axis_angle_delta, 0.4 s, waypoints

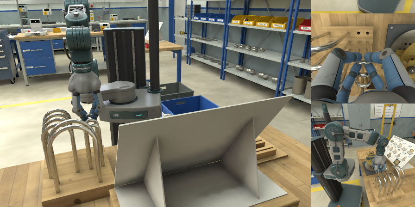R 447 -55 200, 0 0 -100, 39 92 0, 16, tips 0 -16 156, 16 0 156, 0 19 156, -19 0 156. Base. Camera 1240 204 561, -93 -3 -37, -2 100 -2

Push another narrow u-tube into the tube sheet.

position: 0.0 0.0 0.8; gripper: 0.1; thumb: 0.0 1.6 -0.9; index: -2.6 0.0 -1.6; middle: 0.0 -2.7 -1.7; ring: 2.7 0.0 -1.7
base: 0.0 0.0 0.0
